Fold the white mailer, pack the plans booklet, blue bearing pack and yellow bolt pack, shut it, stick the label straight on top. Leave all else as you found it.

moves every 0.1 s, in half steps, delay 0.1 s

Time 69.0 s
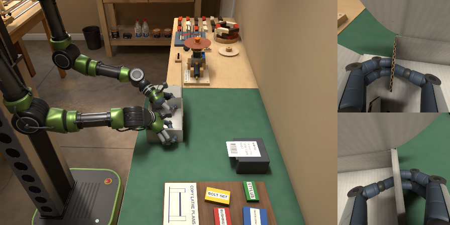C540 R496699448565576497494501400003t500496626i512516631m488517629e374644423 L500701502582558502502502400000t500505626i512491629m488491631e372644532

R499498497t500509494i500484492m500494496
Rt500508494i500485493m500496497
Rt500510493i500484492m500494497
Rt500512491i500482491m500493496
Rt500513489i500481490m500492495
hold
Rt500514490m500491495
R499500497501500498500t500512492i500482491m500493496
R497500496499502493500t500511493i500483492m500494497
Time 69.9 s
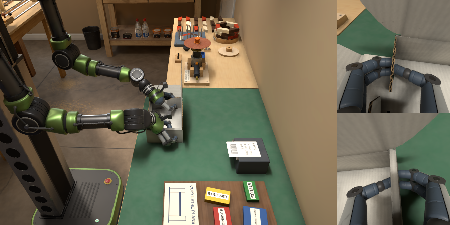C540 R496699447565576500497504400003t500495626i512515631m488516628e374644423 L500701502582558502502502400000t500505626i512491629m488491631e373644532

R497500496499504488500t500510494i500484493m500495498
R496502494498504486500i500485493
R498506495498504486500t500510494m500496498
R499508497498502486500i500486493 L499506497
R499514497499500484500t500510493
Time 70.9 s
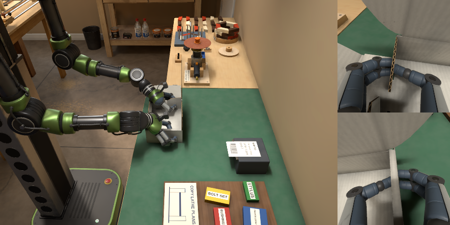C540 R496698447574567496495499400004t500494627i512514632m488515628e370644423 L500701502582558502502502400000t500505626i512492629m488491631e373644532

hold
R492538498508504488500
R492538498
hold
hold
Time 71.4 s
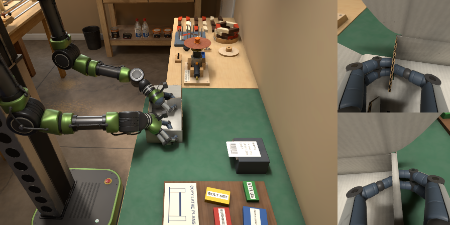C540 R496698447576565496496499400004t500494627i512514632m488515628e370644423 L500701502582558502502502400000t500505626i512492629m488491631e373644532

R492540498508504488500
R490542497509504487500t500508495i500487493m500499499
R490544497t500507496i500488494
R490548497509504487500t500506496
R490550497509504487500i500488494m500499500
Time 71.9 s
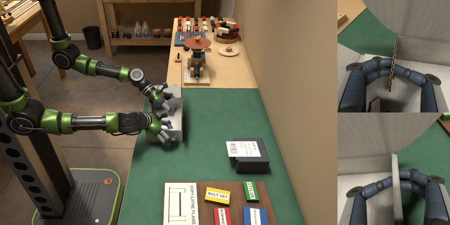C540 R497697447578563497496499400004t500494627i512515633m488516628e370644423 L500701502582557502502502400000t500505626i512491629m488491631e373644532

R488554496507504486500t500505497i500488494
Ri500488494m500499500
Ri500488494m500499500
hold
hold
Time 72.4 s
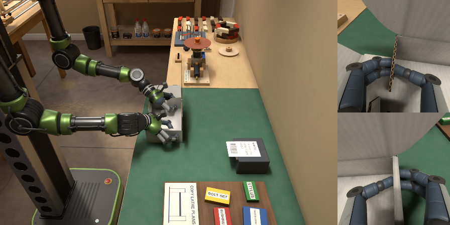C540 R497696447580560498497500400005t500494627i512516633m488517629e369644422 L500701502582557502502502400000t500505626i512491629m488491631e373644532

R485554495508506502500i500488494
R485546495509506509500
R487538496509506513500
R487528498510504516500
R490516502511502514500
R496506500504498509500
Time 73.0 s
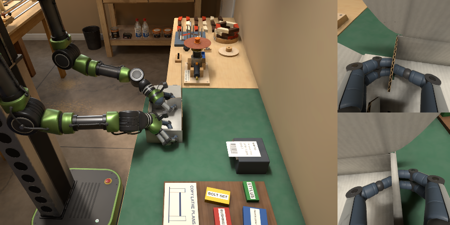C540 R496699447571571497493503400005t500493628i512514632m488516629e371644423 L500701502582558503502502400000t500505626i512492629m488491631e373644532

R496502500501498507500
R496504500501498507500 L499506497498504495500
hold
hold
Lt500490494m500514491
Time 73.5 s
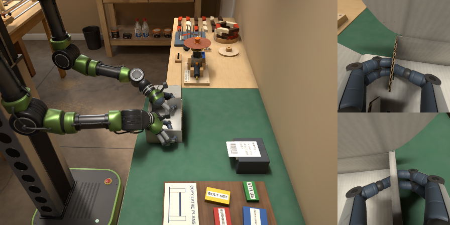C540 R495699447568573498494503400005t500493628i512514631m488516629e372644423 L500701502582557502501502400000t500505626i512492629m488491630e372644532

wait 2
R496506498499500497500
R496508498499500493500
R496512498500500491500
R496518498499498493500
R496522498498498495500
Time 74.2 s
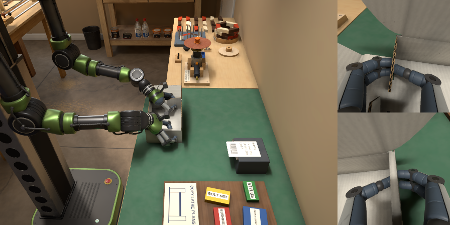C540 R496699447571570498494503400005t500493628i512514631m488516629e371644423 L500701502582557502501502400000t500505626i512492629m488491630e373644532

R496526498500498496500
R496532498500500496500
R495536497500500496500
R495540497499500493500
R495544497
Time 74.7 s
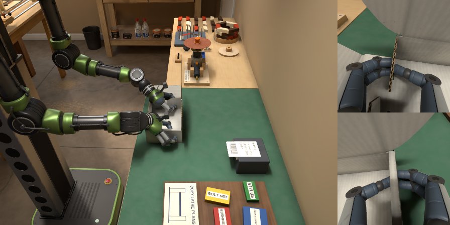C540 R496699447571570497493503400005t500493628i512513631m488516629e371644423 L500701502582557502501502400000t500505626i512492629m488491630e373644532

R495544497
R495544497498498490500
hold
hold
hold
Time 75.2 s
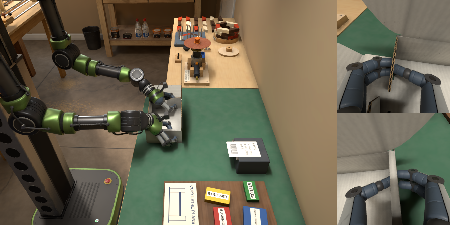C540 R496699446571571496494500400005t500492628i512513631m488516629e372644423 L500701502582557502502502400000t500505626i512492629m488491630e373644532

hold
R496534500506500492500
R496526500507500495500
R496518500509500496500
R496508500504500496500t500505498i500493498
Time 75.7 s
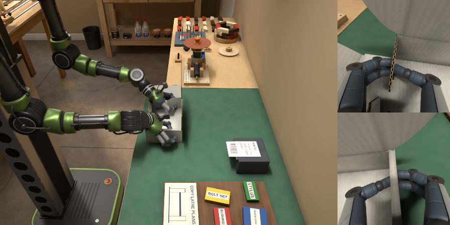C540 R495700446569573497493503400005t500492628i512513631m488516629e372644423 L500701502582557503502502400000t500505626i512492629m488491630e373644532

R498502499501498494500t500502499i500498499
R498500499499498497500t500499500i500501500m500501500
R498500499t500498499i500502499m500502500
R498500499500498500500t500497499i500503499m500504500
R498500499t500497499i500503499m500503500
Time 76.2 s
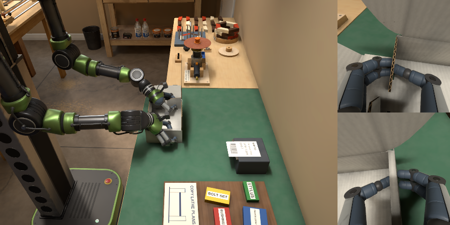C540 R495699446569573498494503400011t500489628i512516631m488518629e371644423 L500701501582557502501502400000t500505626i512492629m488491630e372644532

R498500499501500503500i500503500m500499500 Li500516488
Rt500499500i500501501m500497500
Rm500496500
hold
hold
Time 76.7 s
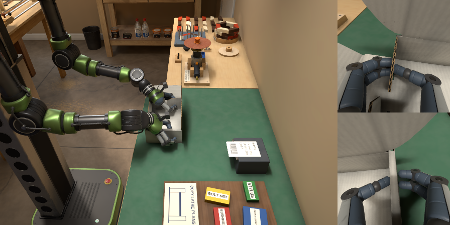C540 R495699446568574498494503400013t500487628i512517632m488515629e372644423 L500701501582557502501502400000t500505626i512492629m488491630e373644532

hold
R500504500500500496500
R500508500501500494500
R500512500500500491500
R498514499m500499500
R498514499499500493500t500499501i500495499m500502502
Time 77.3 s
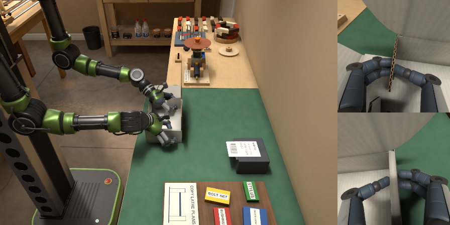C540 R495699446570572498494503400012t500487628i512517632m488515629e371644423 L500701501582557502501502400000t500505626i512492629m488491630e373644532

Ri500494499
Ri500494499
Ri500499499
Rt500504498i500497498m500497499
Rt500508495i500494496m500493497
Rt500510494i500492496m500492496
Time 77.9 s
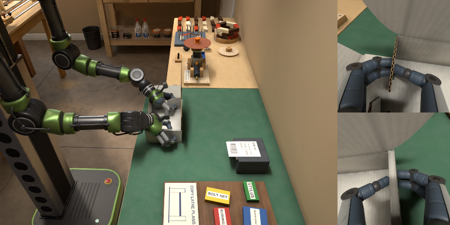C540 R495699446570572498493503400010t500487628i512514631m488515630e371644423 L500701501582557502501502400000t500505626i512492629m488491630e373644532

Ri500492496
Rt500509495i500491496m500494497
hold
Rm500494497
Rm500493497
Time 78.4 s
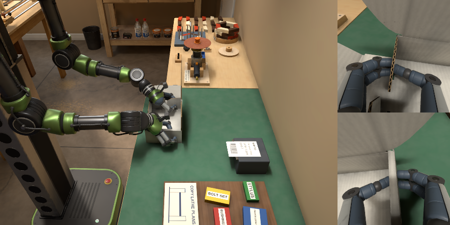C540 R495699446569572497493503400007t500489628i512513630m488513629e371644423 L500701501582557502501502400000t500505626i512492629m488491630e373644532

hold
hold
Rt500513491i500487493m500490495
R497510501t500515490i500486492m500488494
Rt500515490i500485492
Rm500487493
Ri500485491
Rt500513491
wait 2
R498516504t500510493i500488493m500489494
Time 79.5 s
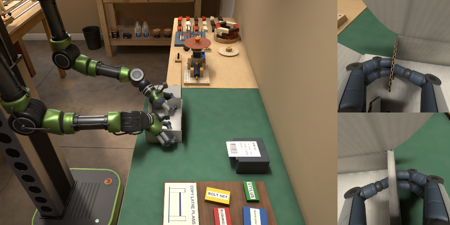C540 R495699446569572497493503400004t500491627i512512630m488513629e371644423 L500701501582557502501502400000t500505626i512492629m488491630e373644532

R496520503500496491500t500508495i500489494m500491495
R496526503501496489500t500507496i500490495m500492496
R496530503501498489500t500506497i500493497m500495498
R496534503501498489500t500502499i500497499m500498500
R496536503t500500499i500501500m500501500
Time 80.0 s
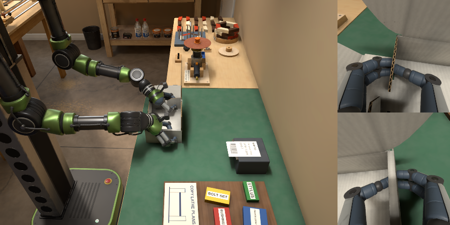C540 R495700446570571497493503400005t500491628i512512631m488513630e371644423 L500701501582557502501502400000t500505626i512492629m488491630e373644532

R496538503499496488500t500498499i500502500m500502500
R497538501500496487500t500497500i500503500m500503500
R497538501t500497500i500503500m500503500
R497540501503498486500
Rt500498500m500500499
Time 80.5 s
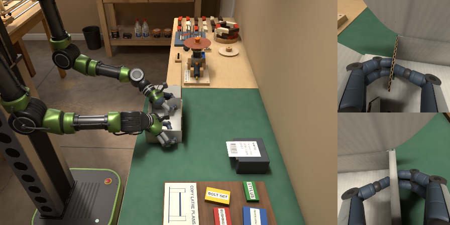C540 R496700446571570496495500400012t500487627i512516631m488517630e372644423 L500701502582557502501502400000t500505626i512492629m488491630e373644532

R495544502t500497501m500499500
Rt500496502
Rm500500501
hold
hold
R492540503t500504501i500495500m500496501 L500502496498506499500t500495497i500508495m500508495
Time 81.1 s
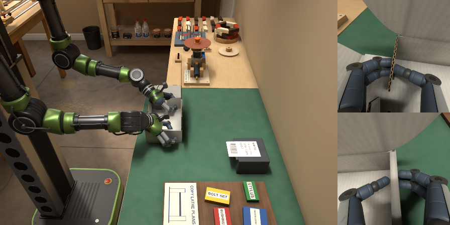C540 R496700446572570496496498400016t500483629i512517631m488516630e372644423 L500701502582557502502502400000t500505626i512492629m488491630e373644532

R492536503510504494500 L501496494498508504500t500499500i500501500m500501500
R492532503t500505500i500495500m500495500 L503490495496510507500t500501500i500499500m500499500
R494528504512502495500t500505500i500500499m500495500 L503486495496510509500t500503500i500498500m500497500
Rt500505499i500500499m500499499 L504482496497510510500t500504499i500497499m500497499
R496524504505498489500t500503500 L504480496498510513500t500500499i500501499m500501499
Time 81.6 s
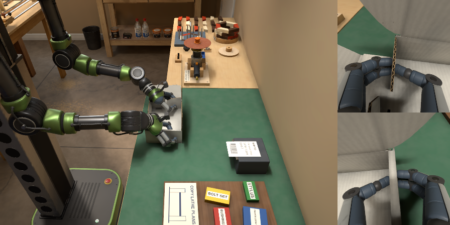C540 R495700446569573497493502400007t500489630i512514631m488513632e372644423 L500699501579561498497501400003t500509626i512489630m488489631e374644532

Rt500502498i500497499m500497498 L500468496498508517500t500508501i500492500m500493500
Rt500504496i500494498m500494497 L495456497500506522500t500513502i500486500m500489500
Rt500506495i500493497m500492496 L486436502500504531500t500513503i500485500
Ri500493497 L479424512498504539500t500509502i500493500
R496520503 L473424536488506547500
